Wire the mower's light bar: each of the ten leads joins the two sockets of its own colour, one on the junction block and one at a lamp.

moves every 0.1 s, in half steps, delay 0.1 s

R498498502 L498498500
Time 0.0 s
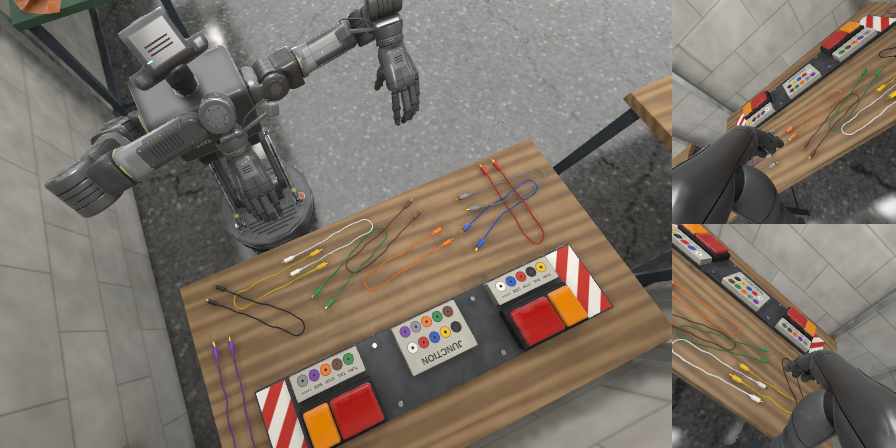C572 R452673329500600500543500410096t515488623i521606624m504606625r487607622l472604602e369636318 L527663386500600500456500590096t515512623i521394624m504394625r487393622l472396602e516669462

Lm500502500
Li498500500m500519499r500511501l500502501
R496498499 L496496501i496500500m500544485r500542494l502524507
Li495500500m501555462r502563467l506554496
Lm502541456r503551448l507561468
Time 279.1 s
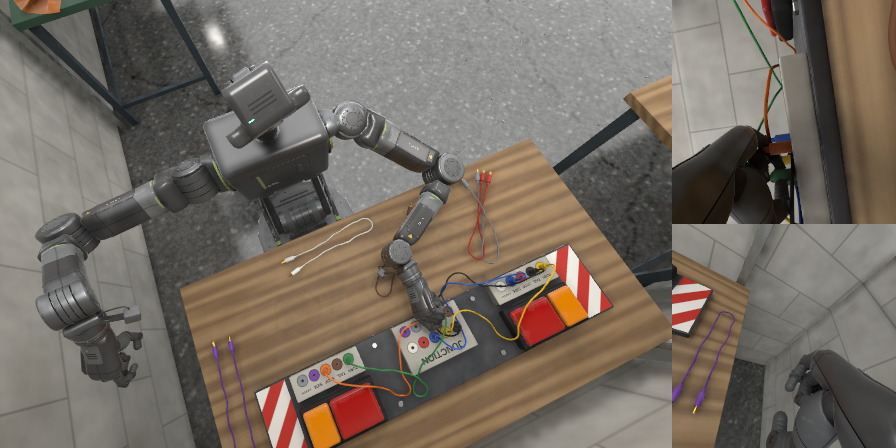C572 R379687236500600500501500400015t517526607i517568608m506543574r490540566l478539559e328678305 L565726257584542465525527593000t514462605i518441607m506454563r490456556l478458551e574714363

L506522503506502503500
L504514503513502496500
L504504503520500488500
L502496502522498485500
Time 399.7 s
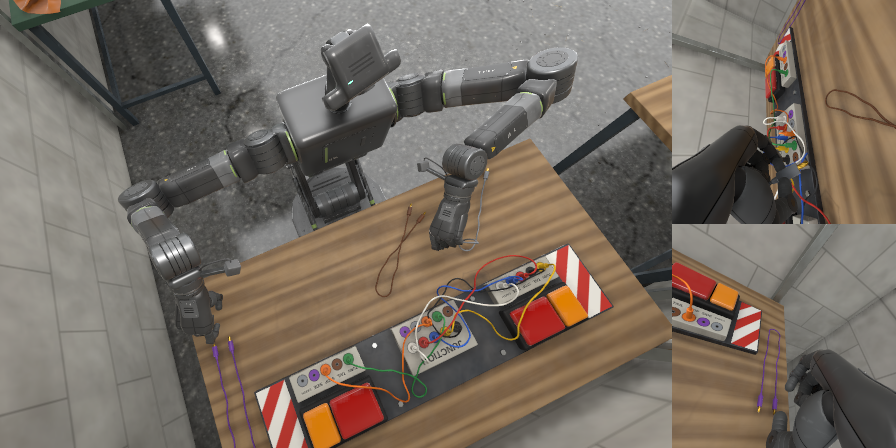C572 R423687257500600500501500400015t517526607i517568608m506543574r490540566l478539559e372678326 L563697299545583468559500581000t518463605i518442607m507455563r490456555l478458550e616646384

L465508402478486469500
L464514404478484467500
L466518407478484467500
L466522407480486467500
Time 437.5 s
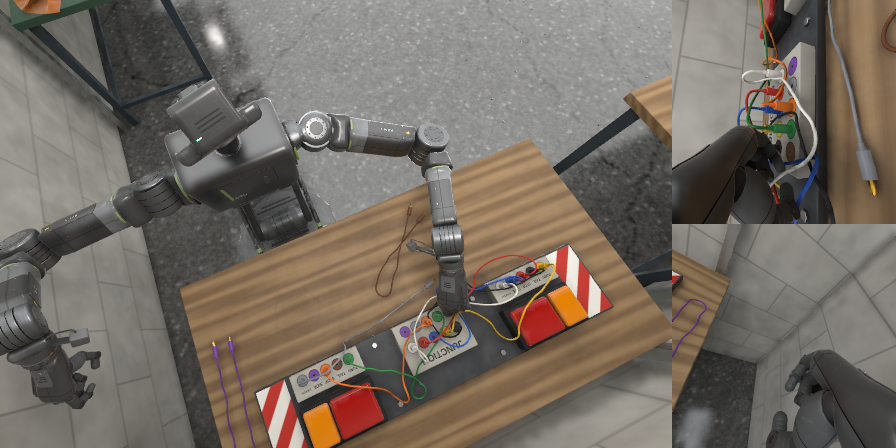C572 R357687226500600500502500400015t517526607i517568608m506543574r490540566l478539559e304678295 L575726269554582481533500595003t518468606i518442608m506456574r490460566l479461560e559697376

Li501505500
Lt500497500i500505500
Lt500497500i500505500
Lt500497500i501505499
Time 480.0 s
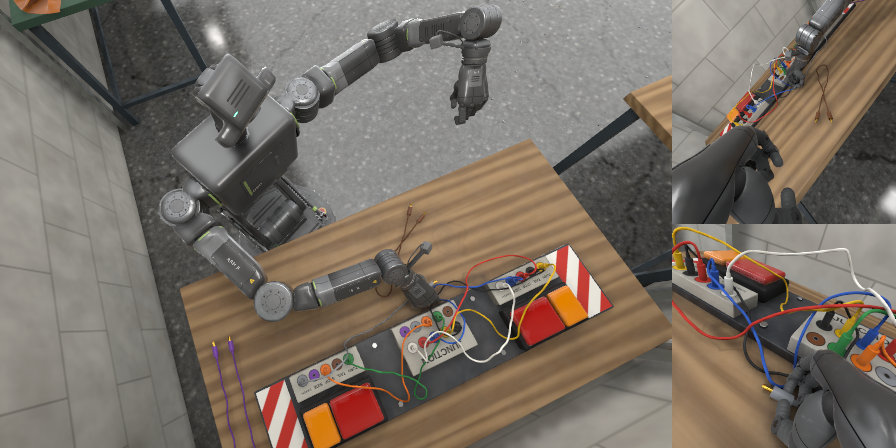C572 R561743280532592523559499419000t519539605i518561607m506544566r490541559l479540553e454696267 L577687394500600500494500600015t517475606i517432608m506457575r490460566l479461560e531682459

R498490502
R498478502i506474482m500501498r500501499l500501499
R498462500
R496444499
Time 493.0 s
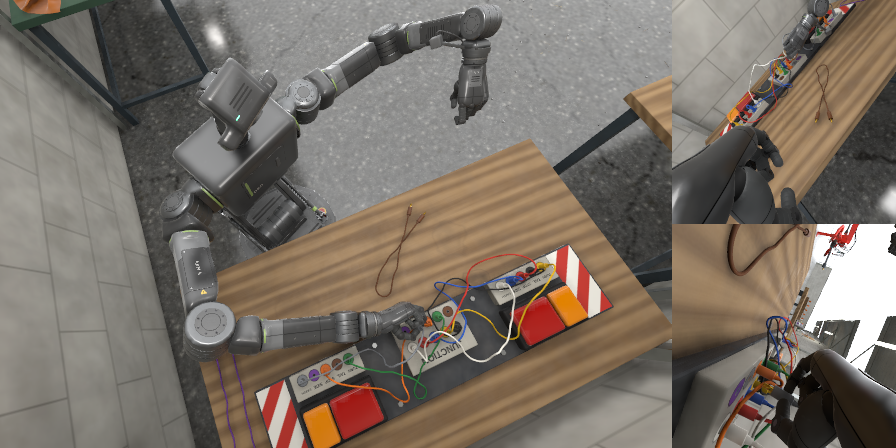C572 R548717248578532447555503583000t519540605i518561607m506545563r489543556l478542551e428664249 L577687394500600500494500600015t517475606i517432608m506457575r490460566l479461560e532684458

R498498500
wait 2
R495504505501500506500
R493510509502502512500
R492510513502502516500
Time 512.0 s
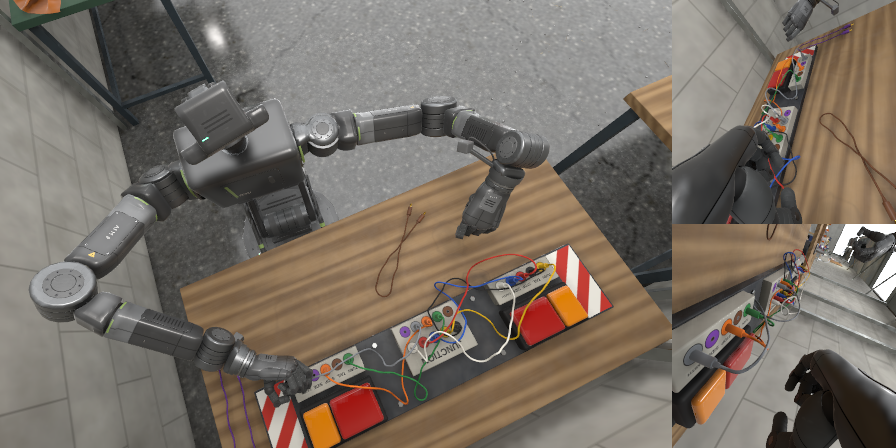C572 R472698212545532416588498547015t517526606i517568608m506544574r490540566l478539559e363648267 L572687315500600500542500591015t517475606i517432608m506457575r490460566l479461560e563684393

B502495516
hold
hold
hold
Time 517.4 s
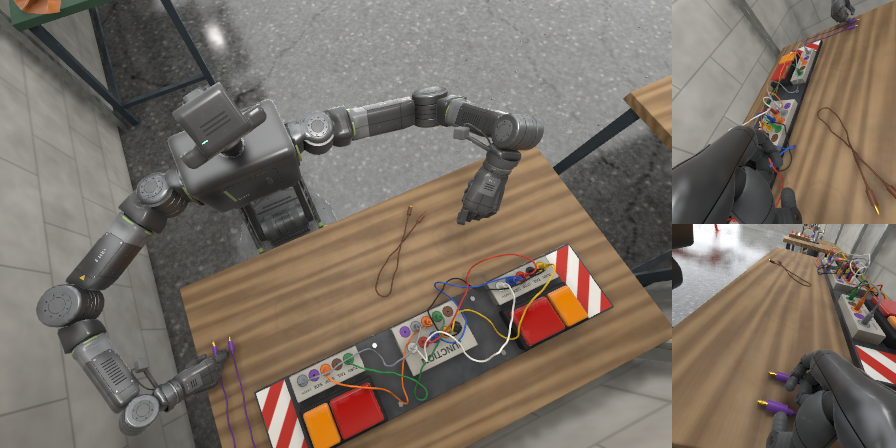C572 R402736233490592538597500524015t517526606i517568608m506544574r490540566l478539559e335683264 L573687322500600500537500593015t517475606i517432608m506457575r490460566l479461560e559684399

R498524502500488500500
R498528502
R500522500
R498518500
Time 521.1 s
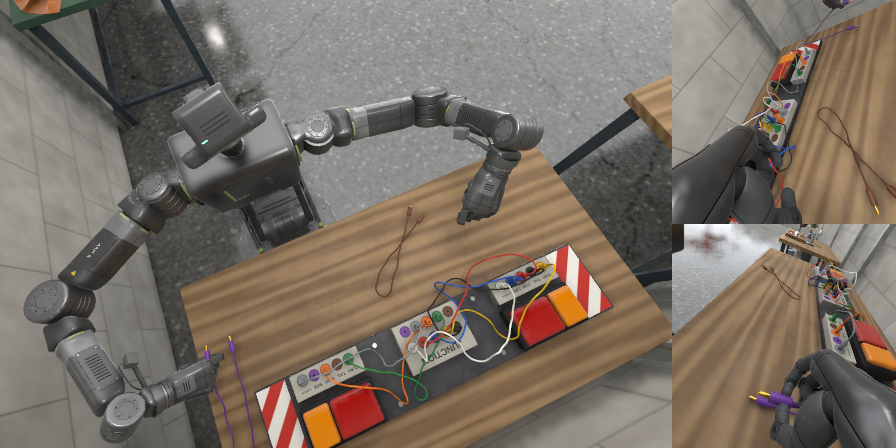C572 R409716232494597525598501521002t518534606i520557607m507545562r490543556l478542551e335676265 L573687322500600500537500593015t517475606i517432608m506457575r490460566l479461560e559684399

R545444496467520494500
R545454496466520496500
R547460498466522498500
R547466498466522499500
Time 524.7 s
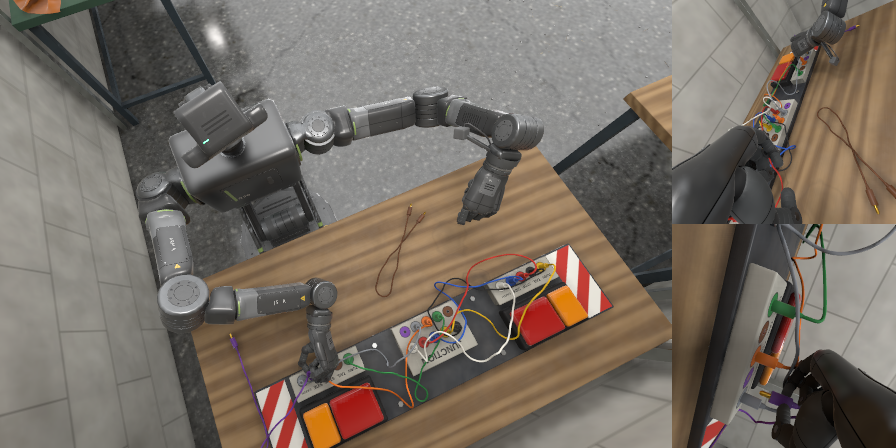C572 R473716221439535429575499434001t517535606i518556608m507545562r490543556l478542551e413664263 L573687322500600500537500593015t517475606i517432608m506457575r490460566l479461560e559684399

R498522502484502496500e514530500
R498520502488502498500e508534497
R496516503e504528497
R499510494e502516498
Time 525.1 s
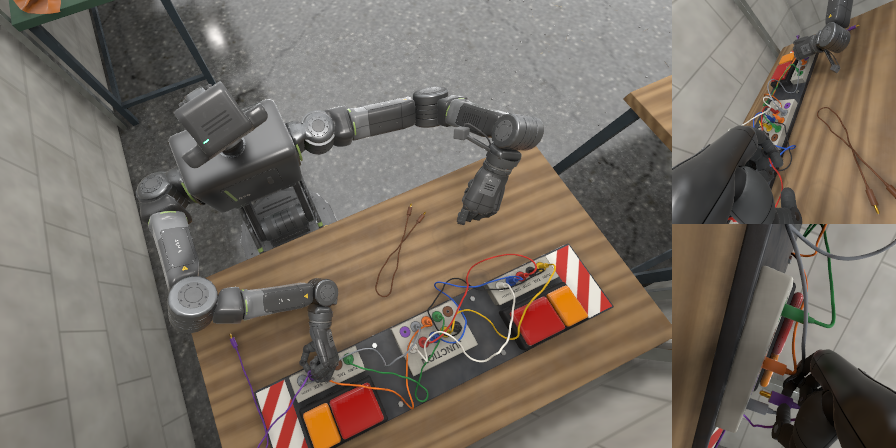C572 R473720221439529426574489434000t517535606i518557608m507545562r490543556l478542551e415670263 L573687322500600500537500593015t517475606i517432608m506457575r490460566l479461560e559684399

R504508482e506514501
R507506481
hold
hold
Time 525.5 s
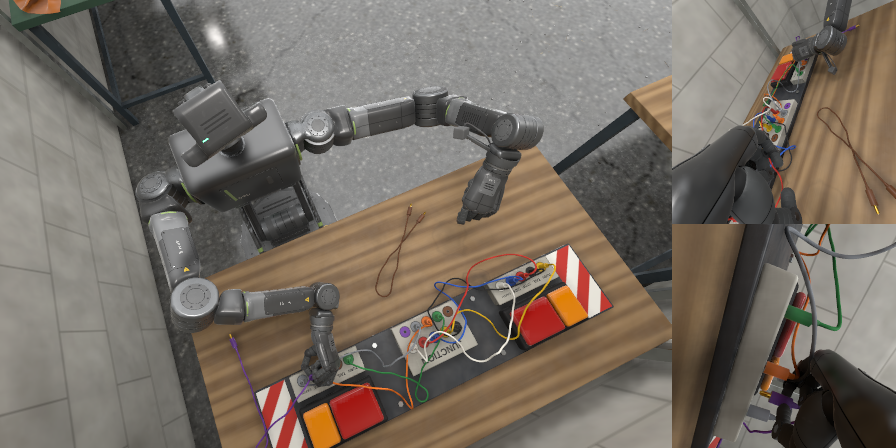C572 R474721218439529426575490434000t517535606i518556608m507545562r490543556l478542551e415671263 L573687322500600500537500593015t517475606i517432608m506457575r490460566l479461560e559684399

hold
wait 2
R498500502500500500500
hold
R500502500
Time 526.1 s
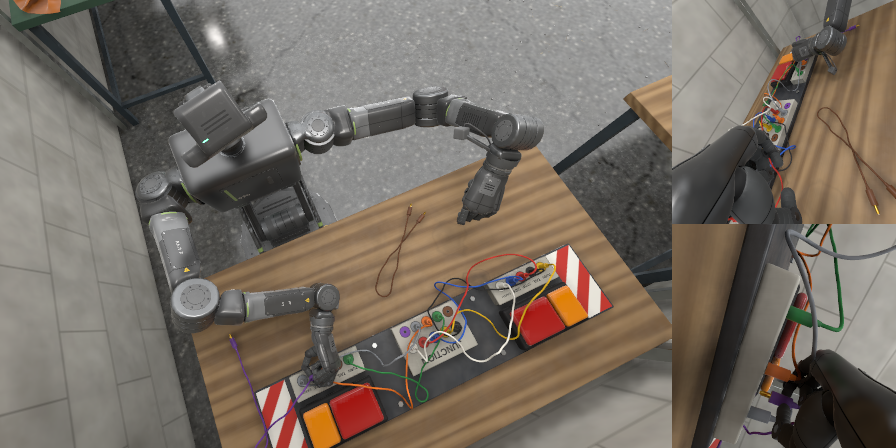C572 R474721218439529426575490434000t517535606i518556608m507545562r490543556l478542551e415671263 L573687322500600500537500593015t517475606i517432608m506457575r490460566l479461560e559684399

R500504502
R500508502
R500510502
R500512502
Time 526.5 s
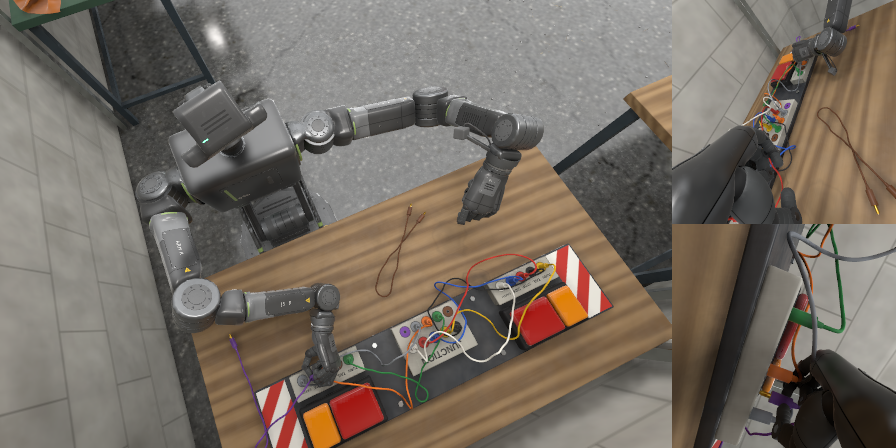C572 R474722218439529426575489434000t517535606i518556608m507545562r490543556l478542551e415672263 L573687322500600500537500593015t517475606i517432608m506457575r490460566l479461560e559684399

R500510502
R500508502
hold
hold
R500512502498498498500
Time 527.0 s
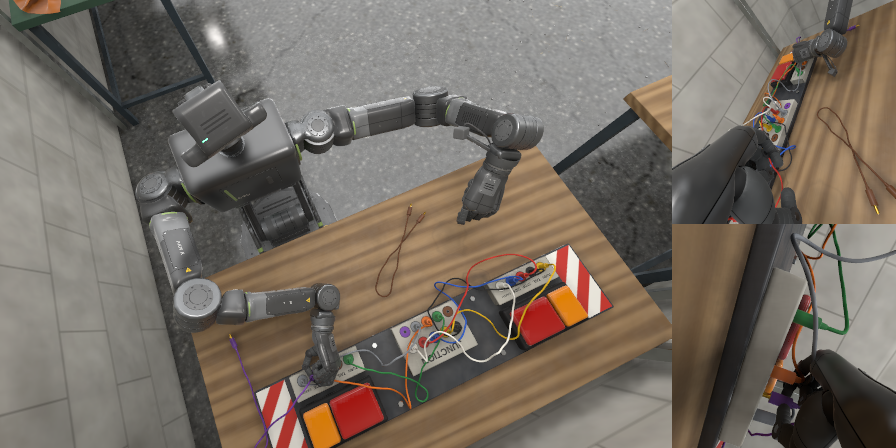C572 R474722218439529426574489434001t516535606i518556608m507545562r490543556l478542551e416673263 L573687323500600500537500593015t517475606i517432608m506457575r490460566l479461560e559684399

R500516502497498494500
R498520502495500491500
R498524502495500491500
R498526500493500491500
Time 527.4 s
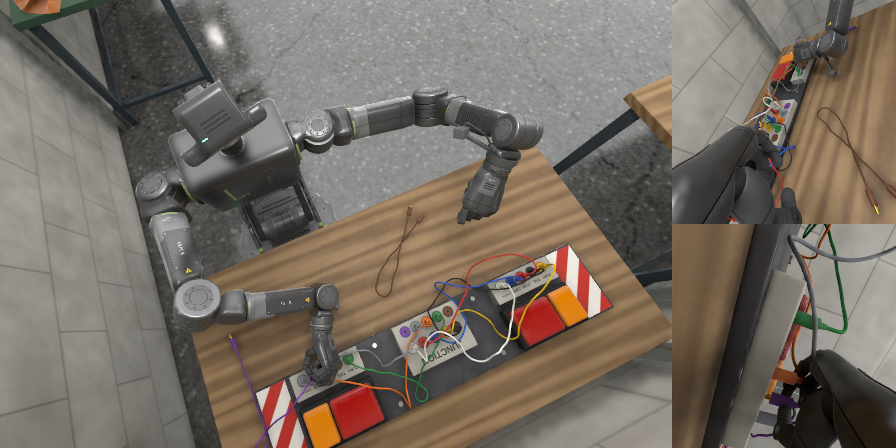C572 R474724218441530425574482435000t515535606i518557608m507545563r490543556l478542551e415675262 L573687323500600500537500593015t517475606i517432608m506457575r490460566l479461560e559683399

R498528500495498493500
R498532502497498494500
R498534502497498496500
R498534502e502530498
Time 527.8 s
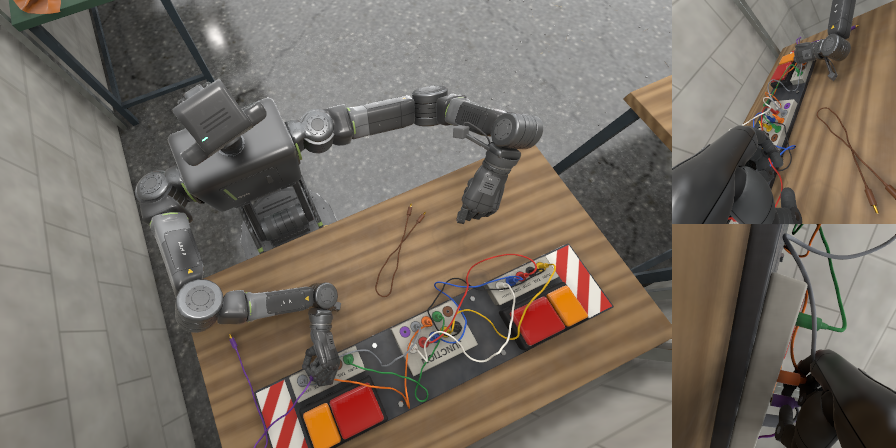C572 R474725218444531423573474436000t513536606i518557608m507545563r490543556l478542551e415676262 L573687323500600500537500593015t517475606i517432608m506457575r490460566l479461560e559683399

R498532502502500502500e499534496
R498532500506498503500
R498532500506498503500
R498530502508496503500
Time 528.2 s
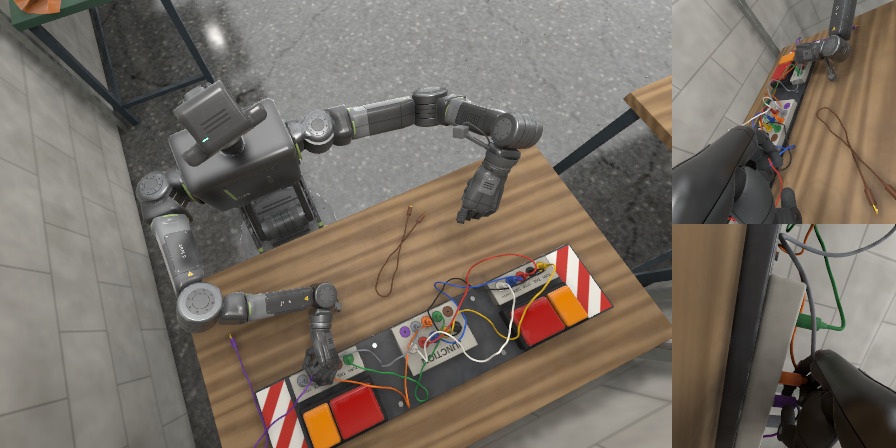C572 R474725218445532423571470437000t511537605i518557608m507545563r490543556l478542551e414680261 L573687323500600500537500593015t517475606i517432608m506457575r490460566l479461560e559684399

R498528502
R498522502510498513500
R500512502511500524500
R500504502512502528500
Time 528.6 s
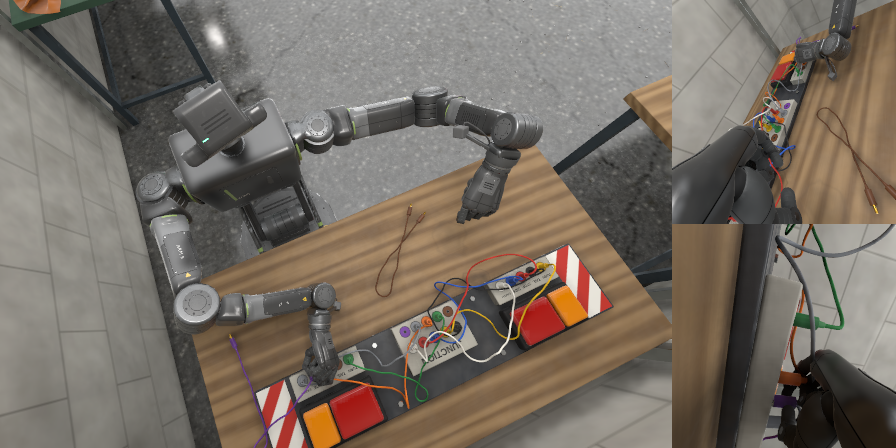C572 R474725218445534423572473436000t511537605i518557608m507545563r490543556l478542551e413679261 L573687323500600500537500593015t517475606i517432608m506457575r490460566l479461560e559684399

R500498502510502528500
R500498502508500519500
R502502502
R500512502498500502500
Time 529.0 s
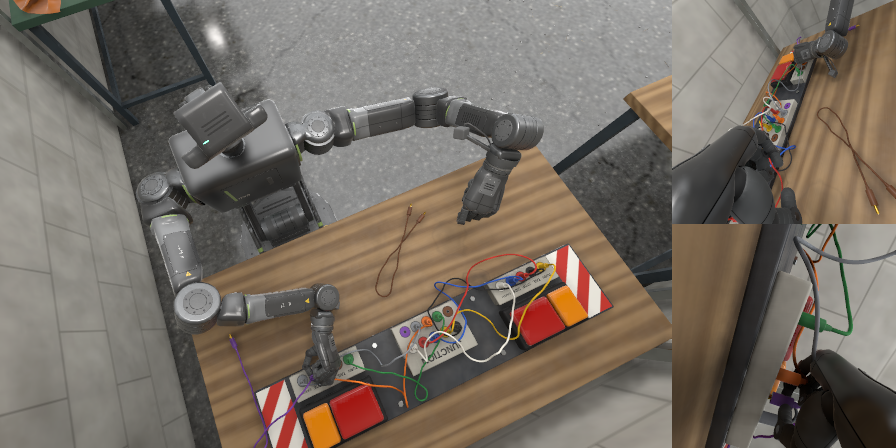C572 R474724218440530426575488434000t515536606i518557608m507545562r490543556l478542551e414677261 L573687322500600500537500593015t517475606i517432608m506457575r490460566l479461560e559684399

R500518502495500495500
R500520502
hold
hold
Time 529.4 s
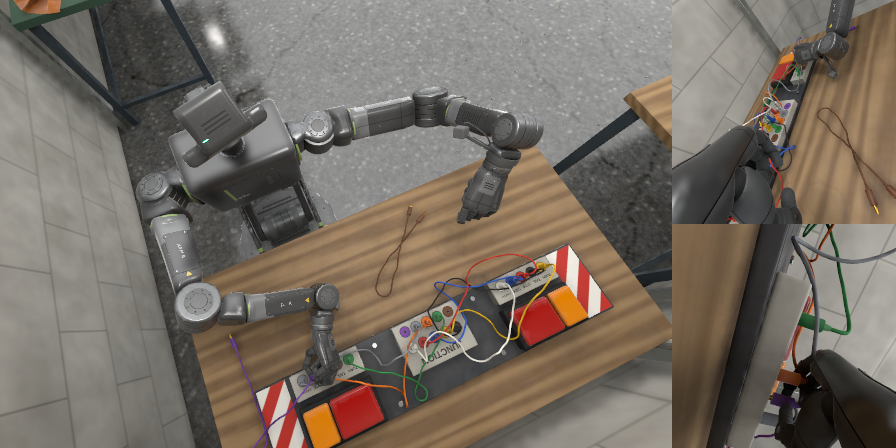C572 R474724218441530425574484435000t514536606i518557608m507545562r490543556l478542551e414678261 L573686323500600500537500593015t517475606i517432608m506457575r490460566l479461560e559684399

Ri507472477
Rt507521486i505479484m500499503r499499502l500499501
Rt505507497i501495495m500498507r500498506l501498505
Rt504494501i499507499m499500508r500499506l501497506
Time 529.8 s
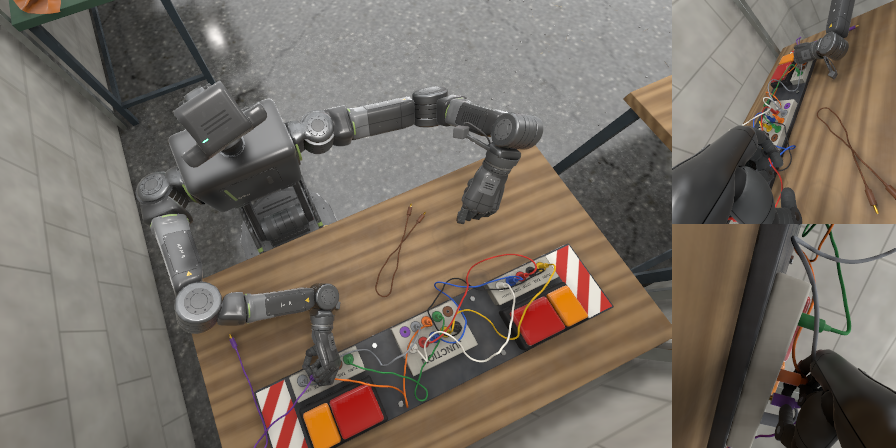C572 R474724218441530425574483435000t514536606i518557608m507544564r490543557l478541551e414678261 L573687323500600500537500593015t517475606i517432608m506457575r490460566l479461560e559684399

Rt504492502i499509500m499501508r500498508l501498506
Rt504491502i499509500m500500504
Rt501495500i499508501m500500505
Rt500499499m500500505l500500502
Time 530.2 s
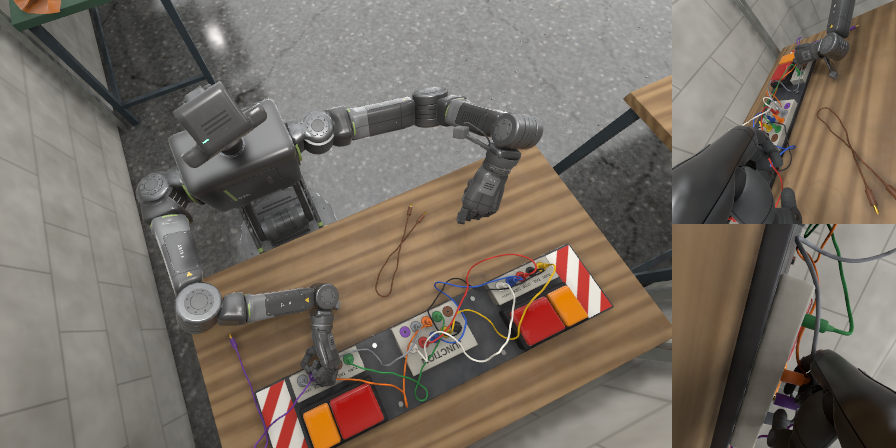C572 R474725218441531425574484435012t518527607i518564607m507543573r490540566l479539558e414678261 L573686323500600500537500593015t517475606i517432608m506457575r490460566l479461560e559684399

R500508498t499501499i499505501m499501505
R500498498511498506500
R501488496523498507500
R501480496529498508500
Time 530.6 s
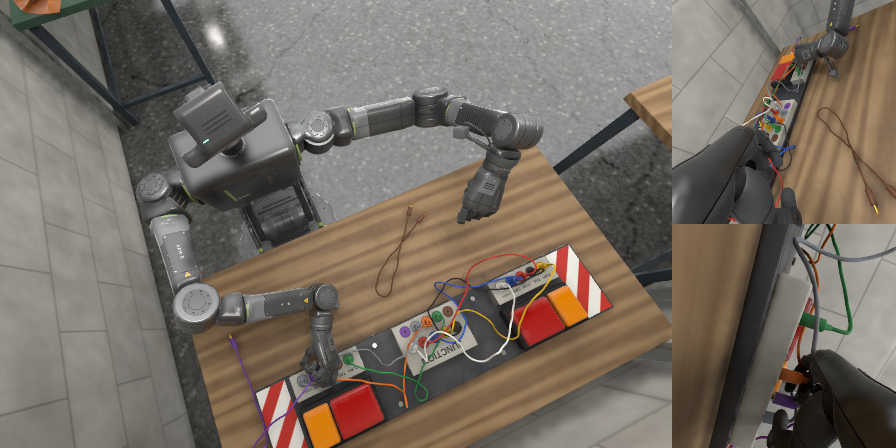C572 R474724218441533426575487435012t517528606i517567607m506544577r490540566l478539560e413678261 L573687323500600500537500593015t517475606i517432608m506457575r490460566l479461560e559684399

R500476498527498506500i500503501e490472499
R502482500518498502500m500500498
R500490502508500501500i500502502
Ri499501501
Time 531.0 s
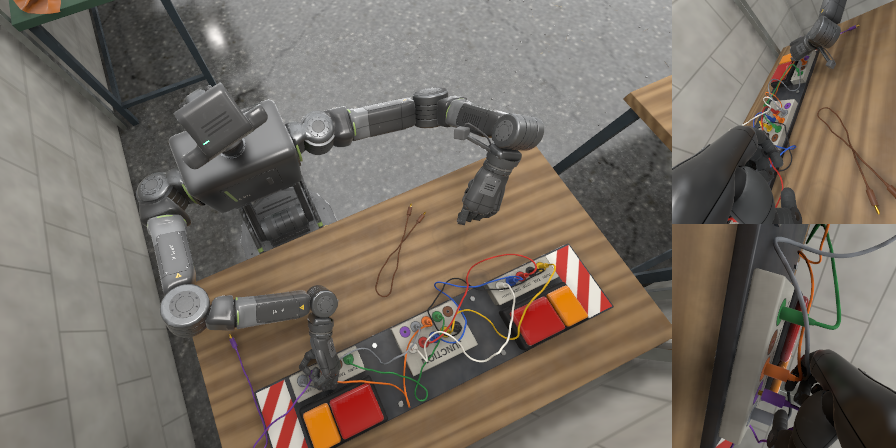C572 R474722218441543432575500434013t517528606i518568608m506544576r490540566l478539560e410673260 L573687322500600500537500593015t517475606i517432608m506457575r490460566l479461560e559684399

Ri499500501m500499498
hold
Rt500505500i500495500
R496498499t500504500i501494500
Ri501494500
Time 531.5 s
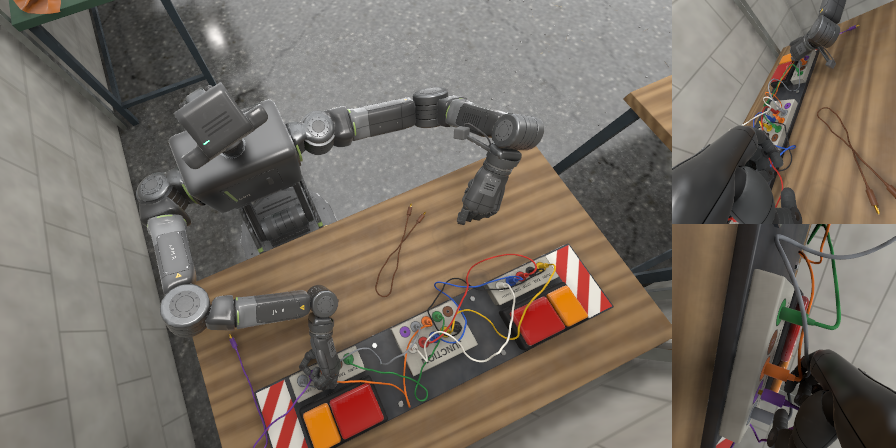C572 R474721218440543432575500434007t517531607i518564608m506543574r490540566l478539560e410673260 L573687322500600500537500593015t517475606i517432608m506457575r490460566l479461560e559684399

Rt500502500i501494500
Ri500494500
Rt500502500i500494499
Rt500497500i500496499
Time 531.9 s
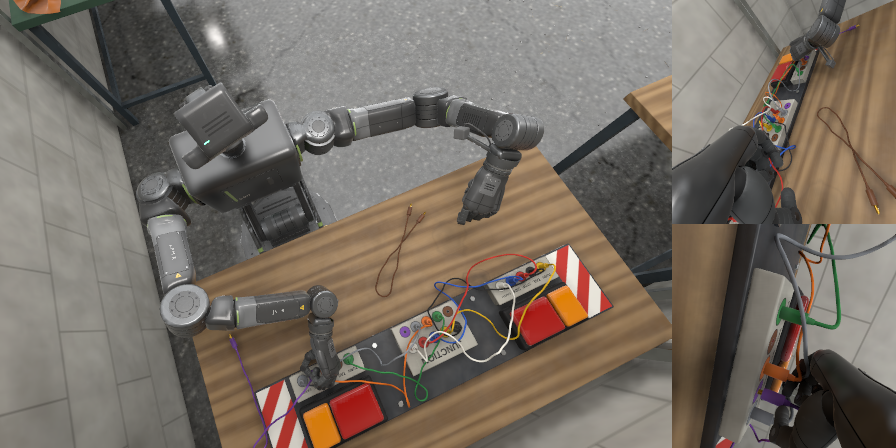C572 R474721217440543432575500434003t517533607i518558609m506543574r490540566l478539560e410672260 L573687322500600500537500593015t517475606i517432608m506457575r490460566l479461560e559684399

R496500501t501508496i502491495m500501499r500500499l501501499
Rt502516491i503484489m501500497r500500497l501500497
Rt503522487i505480485l501500497
Rt503523486i504479484m500500497r500500497l501500497
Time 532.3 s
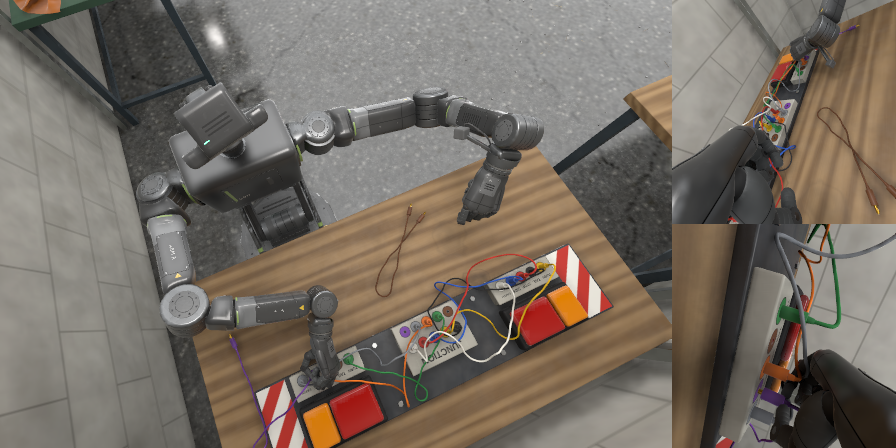C572 R474721217440542432575500434000t517534606i519556608m507543571r490540564l479539557e410672260 L573687322500600500537500593015t517475606i517432608m506457575r490460566l479461560e559684399

R498502502t504525483i505476481m500500497r500500497l501500497
R498508502497500496500t504527480i506474479m500500497
R498516502493500491500t505528479m500500497r500500497l500500498
R496518501495500491500i507473478m500500497r500501497l500500498
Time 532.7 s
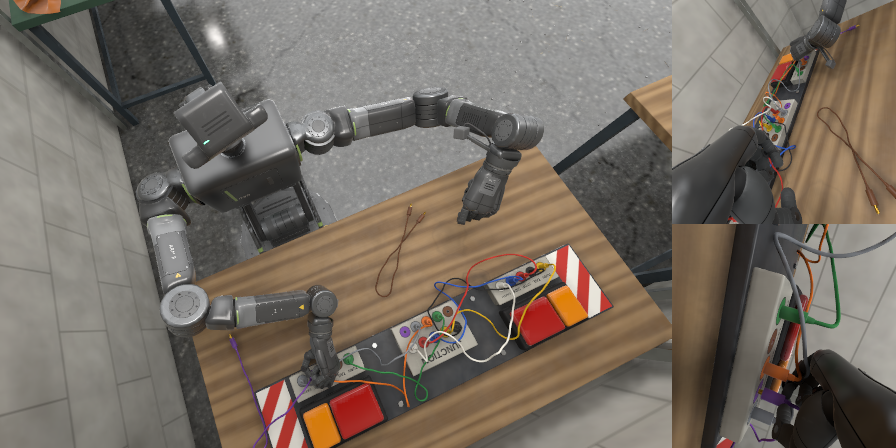C572 R474722217441542431575496434000t515536606i519556608m507543568r490540560l479539555e410673260 L573687323500600500537500593015t517475606i517432608m506457575r490460566l479461560e559684399

R496518501497498494500m500500497l500500498
hold
R498516500t508527479i507472478m500501498r500501498l500501499
hold
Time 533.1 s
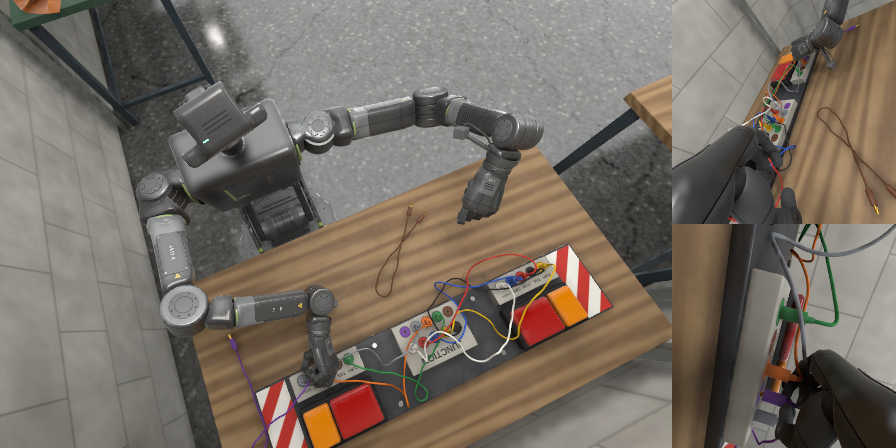C572 R474722218443543430575492434000t514536606i518557608m507543565r490541558l479539553e409674259 L573687323500600500537500593015t517475606i517432608m506457575r490460566l479461560e559684399

hold
R496516501502500500500t509527478m500501499r499501499l500501499
R496518501499500496500
R498522502497500494500
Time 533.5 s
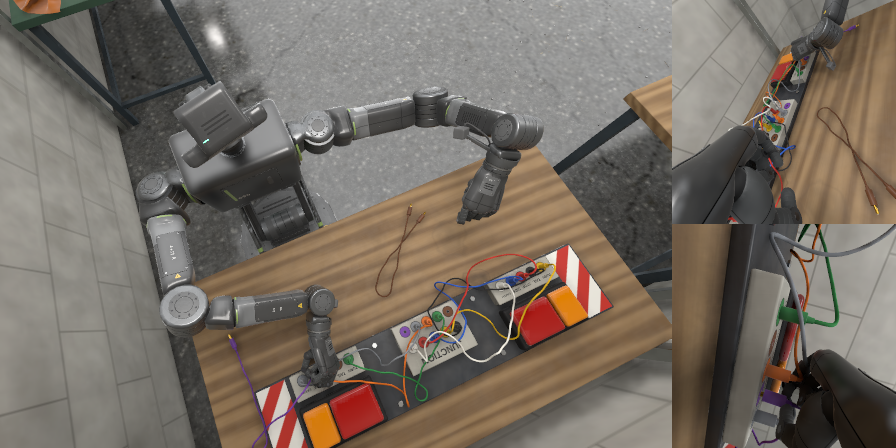C572 R474722217444543430575491434000t513537606i519556608m507545563r490542556l478541551e409674259 L573687323500600500537500593015t517475606i517432608m506457575r490460566l479461560e559684399

R498526502497500494500
R498526502499500496500
R496520501498498498500
R496520501
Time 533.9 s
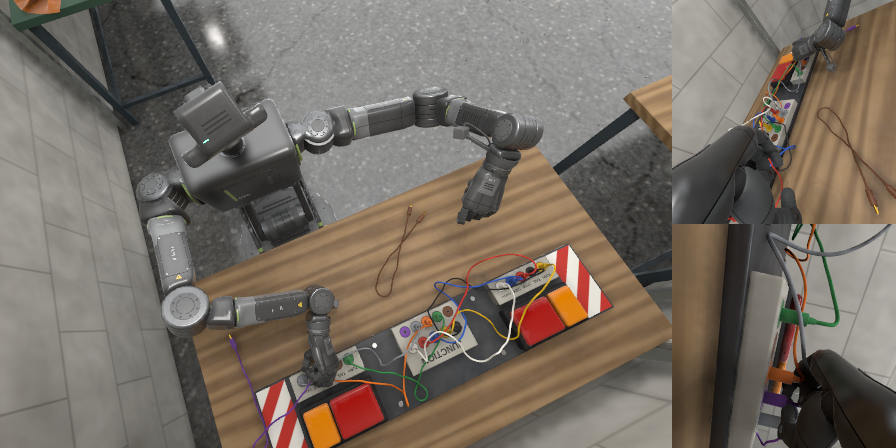C572 R474724217446544428574485435000t512538605i519556607m507545563r490542556l478541551e409676259 L573687323500600500537500593015t517475606i517432608m506457575r490460566l479461560e559684399

hold
hold
R498514502507500509500
R498510502510500515500
R498506502510500515500
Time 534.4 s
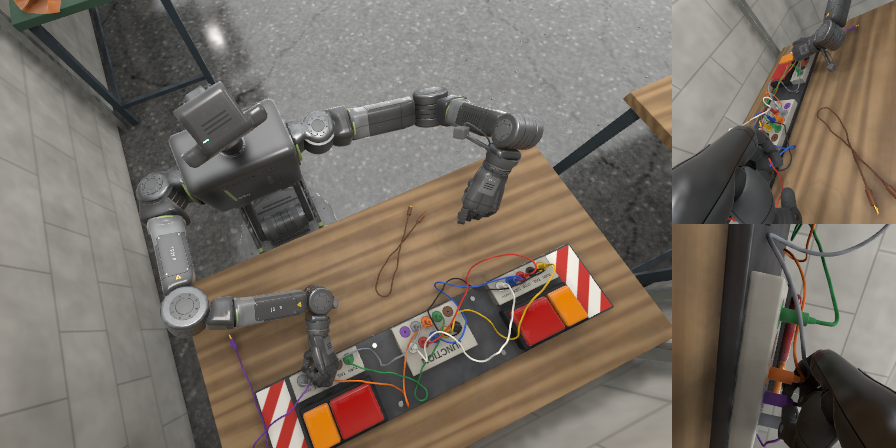C572 R474724217445544429575487435000t511538605i519556607m507545563r490542556l478541551e409676259 L573687323500600500537500593015t517475606i517432608m506457575r490460566l479461560e559684399

R498502502509500511500
hold
hold
hold
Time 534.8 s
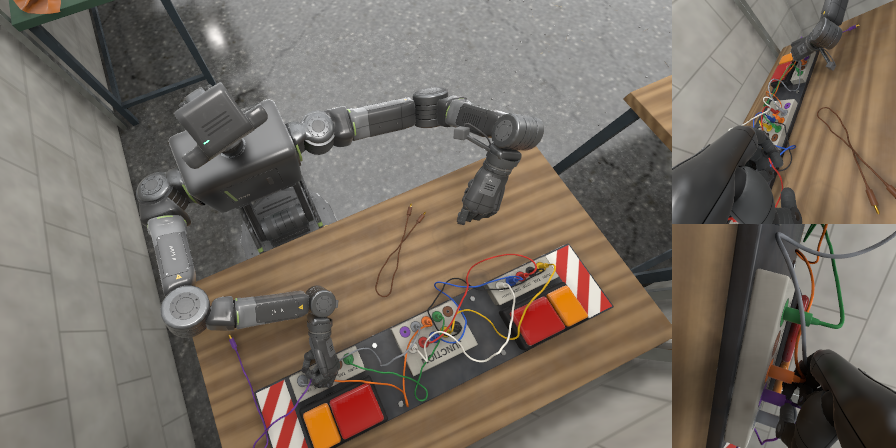C572 R474723217442543431575495434000t514538605i519555606m507545563r490542556l478541551e410675259 L573687322500600500537500593015t517475606i517432608m506457575r490460566l479461560e559684399

Rt507523483i505476483r500501500
Rt505512492i502489493m500499505r500500502l501499502
Rt503496500i499506500m500498508r500498507l501498506
Rt502489501i498513501m500500506r500498508l500499505
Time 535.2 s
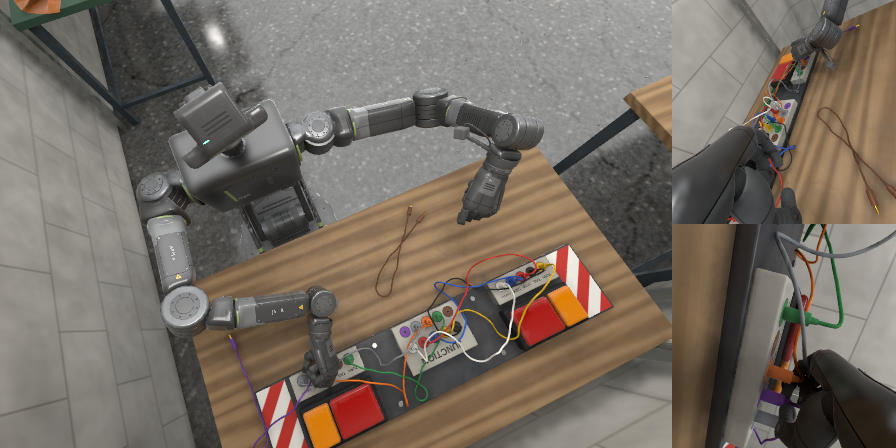C572 R474723217442543431575495434000t515536605i520556606m507544568r490541559l479540554e410674260 L573687322500600500537500593015t517475606i517432608m506457575r490460566l479461560e559684399

Rt502488501i496514501m500500506
Rt503488502i497512501m500500504r500500504l500500502
R500500502t501496501i498508501m500500504
Rt500501500i498506501l501500502
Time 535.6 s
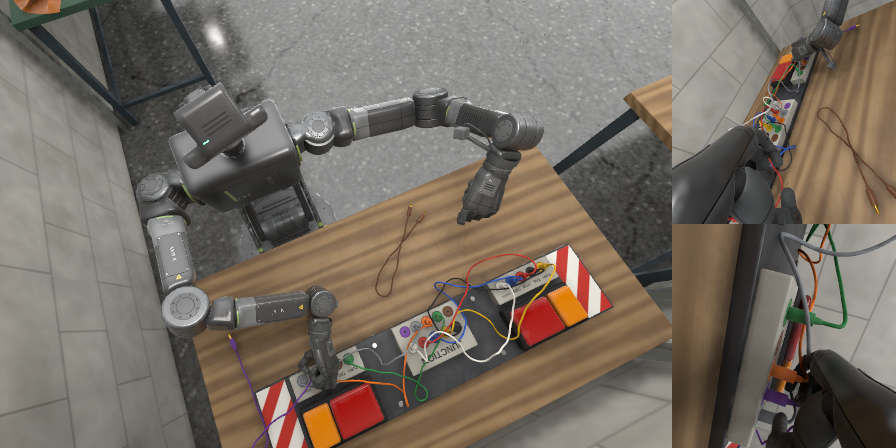C572 R474724217442543431575496434017t517523607i517568607m507543573r490540565l478539557e410675260 L573687322500600500537500593015t517475606i517432608m506457575r490460566l479461560e559684399

R501494504m499500502
R503484504l501500501
R509470509
R516458518i499502501e515476510
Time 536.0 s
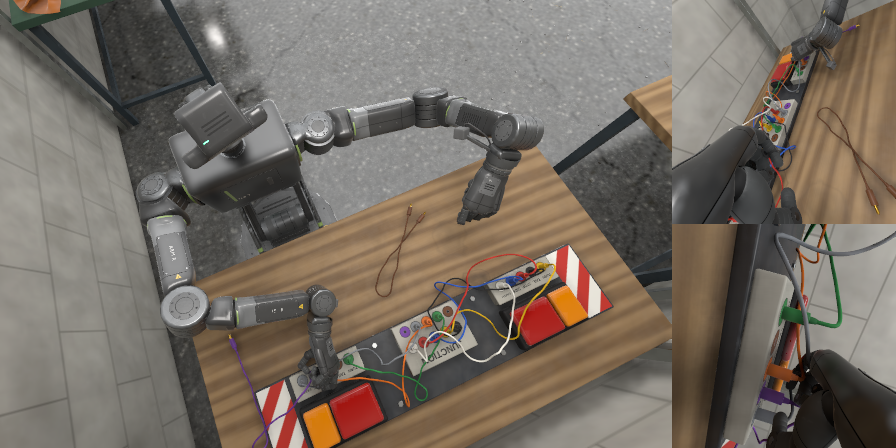C572 R474722218441543431575496434016t517526607i517571607m506543575r490540566l479539559e410674260 L573687322500600500537500593015t517475606i517432608m506457575r490460566l479461560e559684399

R528450534i499501501m500500499e528470518
R542450550i499499501e539480523
R530452546504496499500i500496500e519496511
R501450526511490491500e475490491
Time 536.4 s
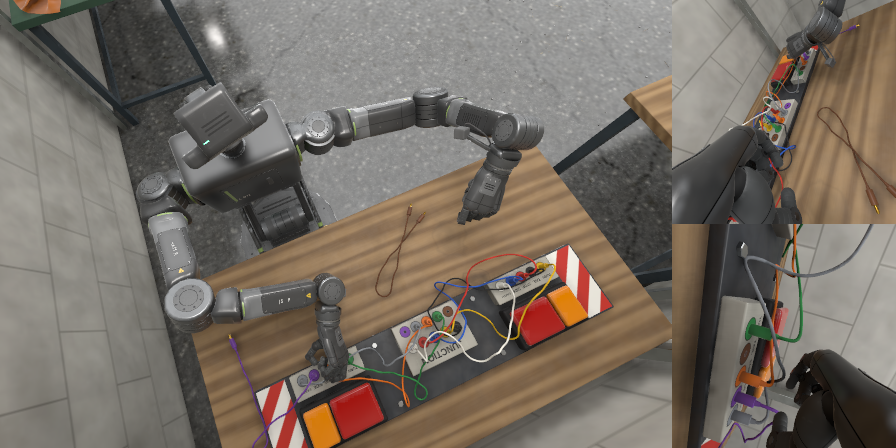C572 R481713226442543431576496435017t517526607i516572609m506543575r490540566l479539559e414669263 L573687323500600500537500593015t517475606i517432608m506457575r490460566l479461560e559684399

R471452508518484484500e437480475
R459458503525480481500i500499499e413482470
R455468506527478481500
R455474506528476484500
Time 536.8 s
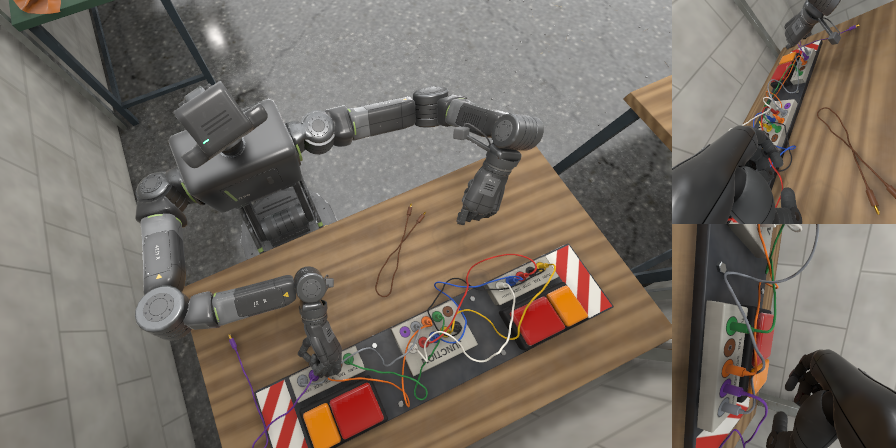C572 R475704228458561432584497445015t517526607i517569608m506543574r490540566l479539559e398666257 L573687322500600500537500593015t517475606i517432608m506457575r490460566l479461560e559683399

R453480506528476484500
R451484506528478486500
R447486505530478486500
R447488505532478488500
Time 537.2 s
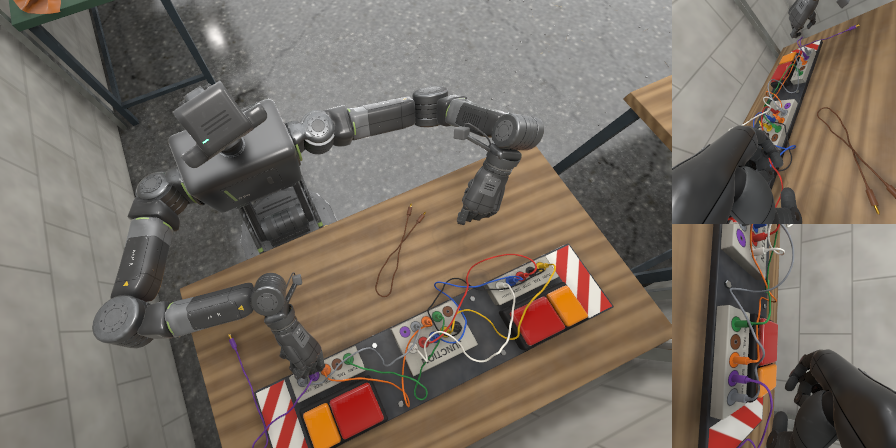C572 R467701229476577441591498460015t517526607i517569608m506543574r490540566l479539559e378668254 L573687322500600500537500593015t517475606i517432608m506457575r490460566l479461560e559683399

R447492505532478488500
R447494505532478490500
R445496503532478490500
R445498503533478492500
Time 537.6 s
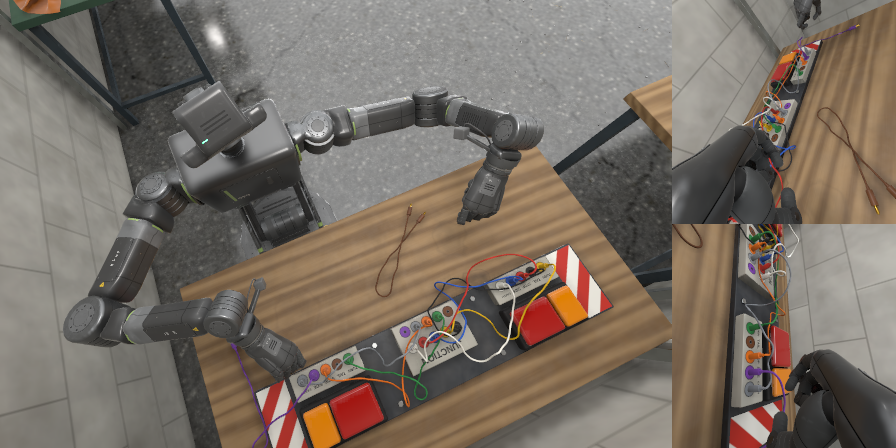C572 R456700231490590457597498474015t517526607i517569608m506543574r490540566l479539559e360672255 L573687322500600500537500593015t517475606i517432608m506457575r490460566l479461560e559683399

R445502503533478494500
R447504505533478494500
R445506505533478496500e454516514
R445508505533476496500
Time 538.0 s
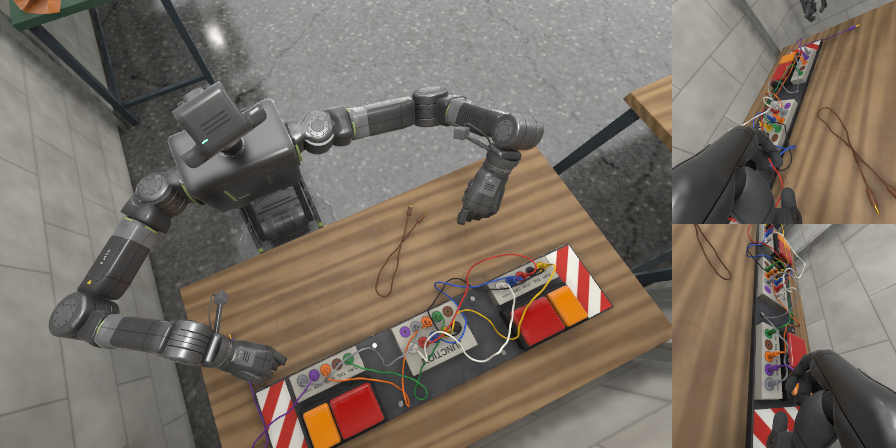C572 R447701232498597476599499488015t517526607i517569608m506543574r490540566l479539559e351676257 L573687322500600500537500593015t517475606i517432608m506457575r490460566l479461560e559683399

R445512503534478499500
R445516503534478501500
R445520505534478502500
R445522505534476502500
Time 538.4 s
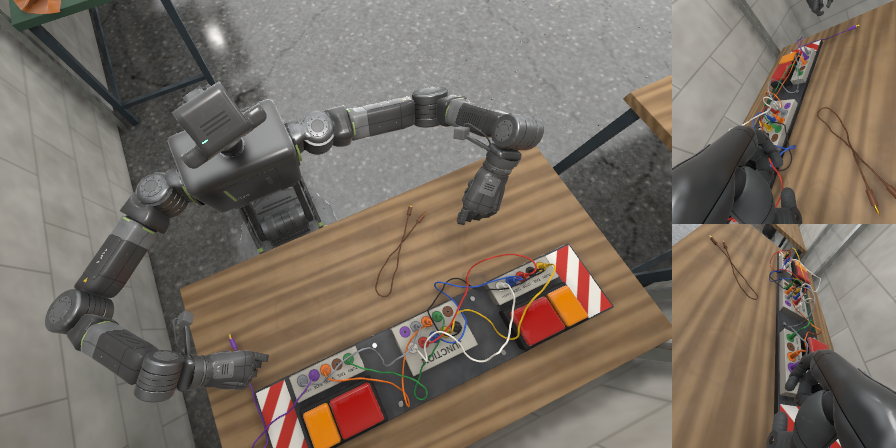C572 R435705233501600502600499506015t517526607i517569608m506543574r490540566l479539559e344681259 L573687322500600500537500593015t517475606i517432608m506457575r490460566l479461560e559684399

R445528505534476504500
R445534505533478506500
R445542505533478508500
R447550505531478508500
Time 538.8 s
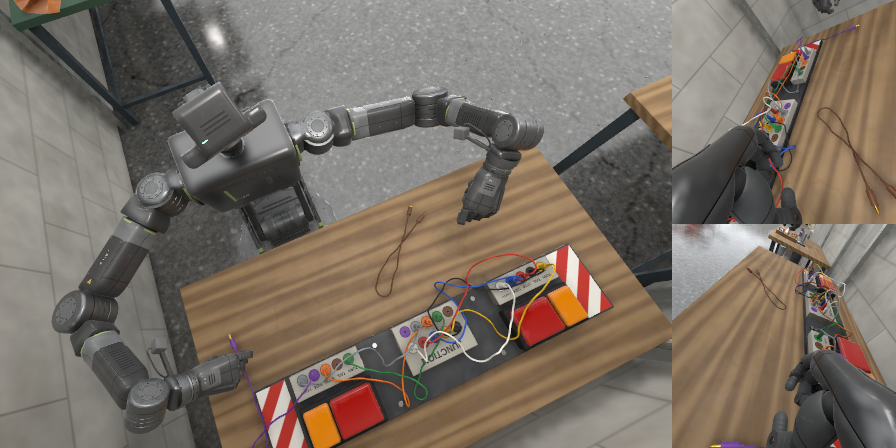C572 R425711235496597523598500520015t517526607i517569608m506543574r490540566l479539559e344684260 L573687322500600500537500593015t517475606i517432608m506457575r490460566l479461560e559684399

R449566505525482507500e502524500
R453582506517488506500e489528507
R461586507508494503500e483532510
R475584505e487532510
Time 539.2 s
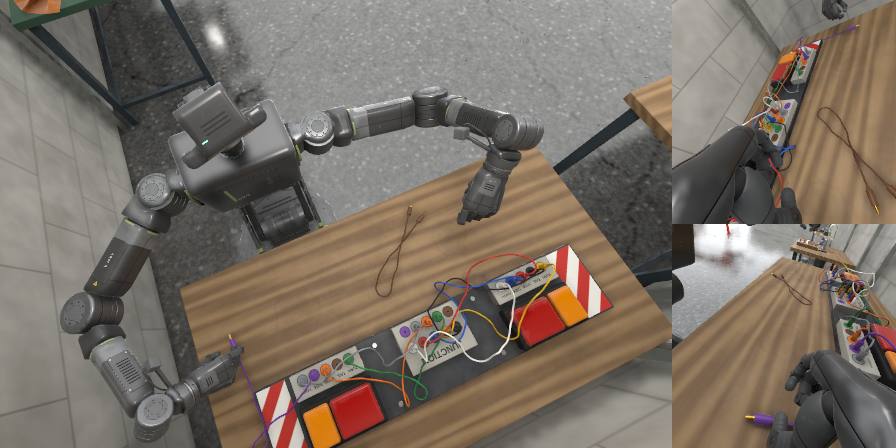C572 R414728236488592538595500531015t517526607i517569608m506543574r490540566l479539559e343692260 L573687322500600500537500593015t517475606i517432608m506457575r490460566l479461560e559684399

R490558503
R496530501
R498506502
hold
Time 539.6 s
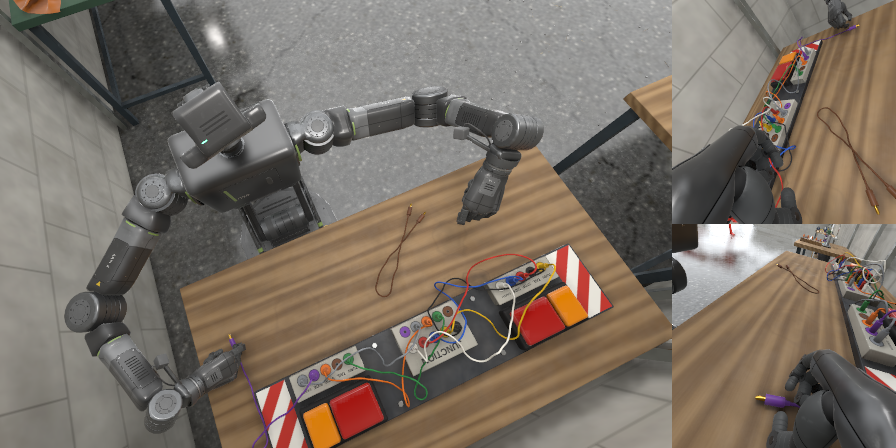C572 R413736237488592538595500531015t517526607i517569608m506543574r490540566l479539559e342695261 L573687322500600500537500593015t517475606i517432608m506457575r490460566l479461560e559684399

hold
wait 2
R501506506500488500500
R505512511500476500500
R506516513500470500500
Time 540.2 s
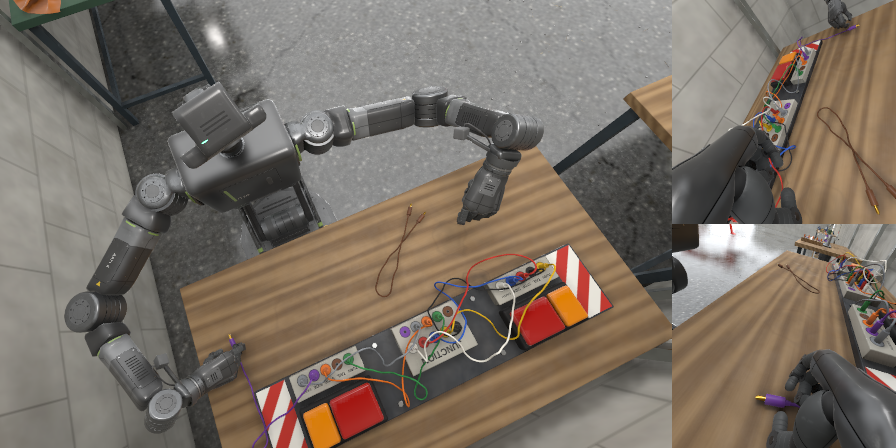C572 R413737237486592537593500536015t517526607i517569608m506543574r490540566l479539559e344695260 L573687322500600500537500593015t517475606i517432608m506457575r490460566l479461560e559684399

R504516513500472500500
R503520508500482500500
R499520504500492500500
R498516502
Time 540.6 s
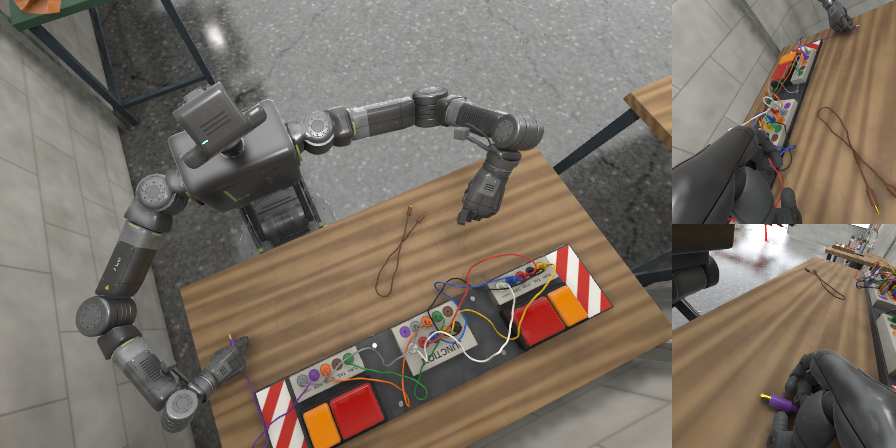C572 R414741239480592534586500551015t517526607i517569608m506543574r490540566l479539559e348697259 L573687322500600500537500593015t517475606i517432608m506457575r490460566l479461560e559684399

R498512502
R498506500
R498502500
hold
